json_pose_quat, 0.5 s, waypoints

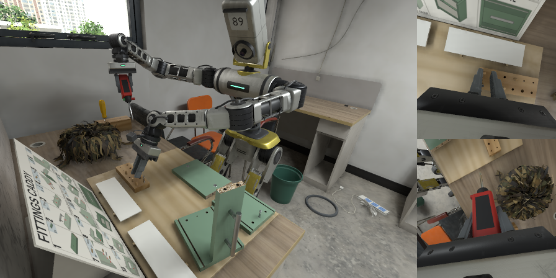R 426 -411 301, 4 15 -99, 96 -26 0, 42. L 579 -73 82, 47 -3 -88, -7 -100 0, 17. Base. Camera 869 530 533, -67 -60 -43, -69 72 6
{"right": {"position": [0.426, -0.411, 0.301], "rotation": [0.049, -0.793, -0.604, -0.064], "gripper": 0.042}, "left": {"position": [0.579, -0.073, 0.082], "rotation": [0.007, 0.970, -0.036, 0.241], "gripper": 0.017}, "base": [0.000, 0.000, 0.000]}

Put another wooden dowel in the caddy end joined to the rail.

{"right": {"position": [0.426, -0.410, 0.303], "gripper": 0.032}, "left": {"position": [0.580, -0.070, 0.048], "rotation": [0.012, 0.968, -0.039, 0.246]}}
